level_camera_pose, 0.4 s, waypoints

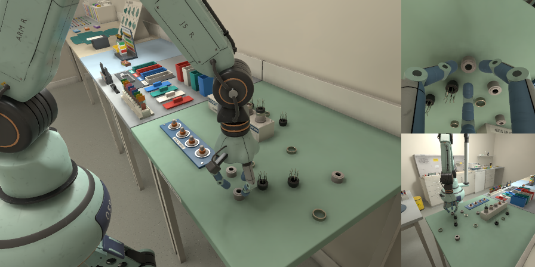R 38 452 471, 1 100 0, -41 0 91, 38, tips 0 -27 147, 23 13 147, -23 13 146. Base. Camera 497, -6 54 84, 99 11 0
R510613368501600500459500591038t500500500i500500500m500500500 B500500500

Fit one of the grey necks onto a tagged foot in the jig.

R509620368501600500459500591038
